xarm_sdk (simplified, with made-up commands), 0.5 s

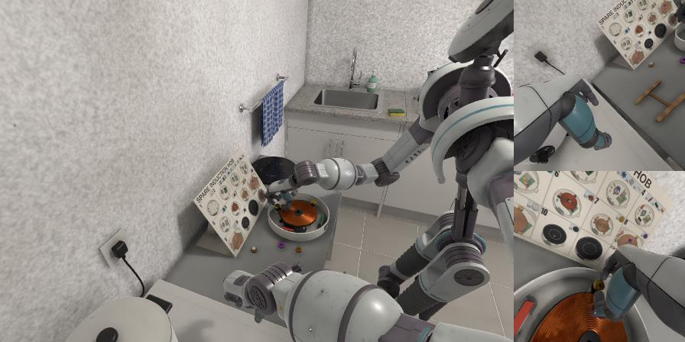R 606 -69 829, 2 -2 -100, 98 -21 2, 16, tips 24 32 133, 26 82 134, 8 54 91. L 520 500 956, 1 0 -100, -95 31 -1, 50, tips 21 -10 153, 21 -106 155, 8 -54 93. Base. Camera 301 879 1702, 33 -76 -56, -93 -37 -4
right.set_servo_cartesian([606.5, -68.6, 828.5, 178.6, 1.0, 78.0])
right.set_gripper_position(112)
right.move_thumb(24.0, 32.2, 132.9)
right.move_index(25.8, 82.3, 134.3)
right.move_middle(8.4, 54.0, 91.1)
left.set_servo_cartesian([520.3, 499.5, 956.0, -179.6, 0.2, -107.8])
left.set_gripper_position(354)
left.move_thumb(21.2, -10.1, 153.0)
left.move_index(21.0, -105.9, 154.5)
left.move_middle(8.4, -54.4, 92.6)
base.move(0.0, 0.0, 0.0)

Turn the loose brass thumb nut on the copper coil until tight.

right.set_servo_cartesian([608.9, -65.0, 824.9, 179.7, 0.5, 136.5])
right.set_gripper_position(110)
right.move_thumb(24.1, 32.5, 132.8)
right.move_index(24.8, 83.9, 136.0)
right.move_middle(8.0, 54.2, 92.4)
left.set_servo_cartesian([521.6, 500.5, 954.8, -179.7, 0.1, -107.8])
left.set_gripper_position(353)
left.move_thumb(21.2, -10.4, 153.0)
left.move_index(21.0, -106.1, 154.5)
left.move_middle(8.4, -54.0, 91.8)
base.move(0.1, 0.1, 0.0)
